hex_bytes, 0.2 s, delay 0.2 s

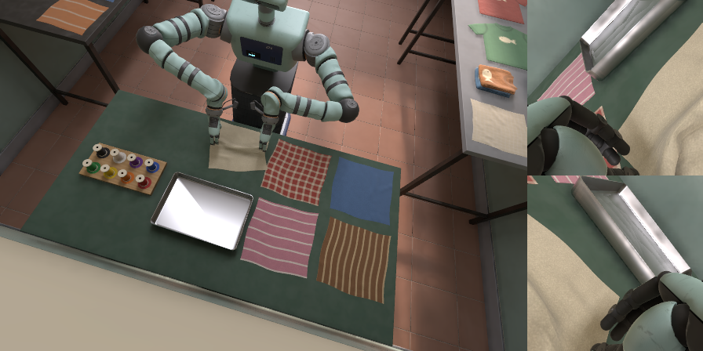R -124 915 582, 0 100 1, -14 1 -99, 13, tips 13 26 104, 18 52 105, 3 52 105. L 68 914 561, 0 100 1, 14 -1 99, 13, tips 12 -26 104, 17 -52 105, 3 -52 106. Base. Camera 1754, 7 91 42, 100 -8 0

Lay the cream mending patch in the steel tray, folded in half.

7FE93087680B7F47BBD538008008008008008008008008008047318807FB7FE7C5D6E800800800800800800800800800800800800
